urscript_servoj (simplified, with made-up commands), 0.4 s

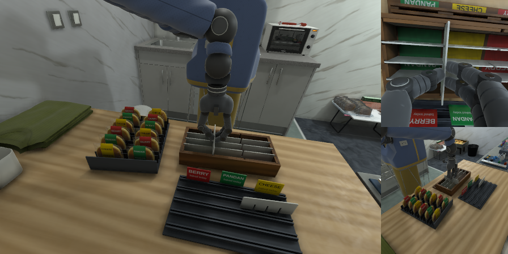R joints 108 15 -106 111 -69 14 86, 634 100 100, -5 8 -100, -19 98 9, 0, tips 0 -10 176, 15 9 177, -15 9 177. Torso joints 604. Base. Camera 1167 160 503, -79 -23 -57, -31 95 5
servoj([1.8790, 0.2554, -1.8458, 1.9346, -1.1973, 0.2429, 1.4928])
rq_move(255)
set_thumb([0.000, -0.010, 0.176])
set_index([0.015, 0.009, 0.177])
set_middle([-0.015, 0.009, 0.177])
set_torso([0.604])
set_base([0.000, 0.000, 0.0000])

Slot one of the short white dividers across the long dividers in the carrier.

servoj([1.8672, 0.2553, -1.8521, 1.9458, -1.1904, 0.2095, 1.5006])
set_thumb([0.000, 0.007, 0.167])
set_index([0.015, -0.004, 0.171])
set_middle([-0.015, -0.006, 0.171])
set_base([0.000, 0.000, 0.0003])
